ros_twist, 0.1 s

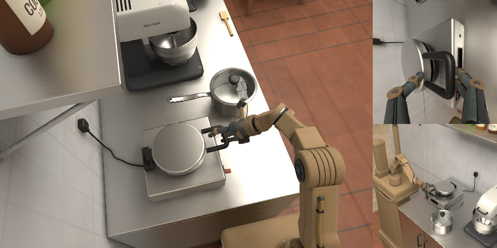R 449 119 1056, 27 66 -70, 0 -73 -69, 43, tips 0 -26 122, 10 33 124, -10 29 124. Camera 68 228 1853, 49 -2 -87, -20 -98 -9

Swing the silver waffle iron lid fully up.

twist: {linear: {x: -0.004, y: 0.036, z: 0.200}, angular: {x: 0.26, y: 0.02, z: -0.03}}
gripper: {position: 0.028}
thumb: {thumb_x: 0.000, thumb_y: 0.000, thumb_z: 0.000}
index: {index_x: 0.000, index_y: -0.012, index_z: -0.010}
middle: {middle_x: 0.000, middle_y: 0.000, middle_z: 0.000}
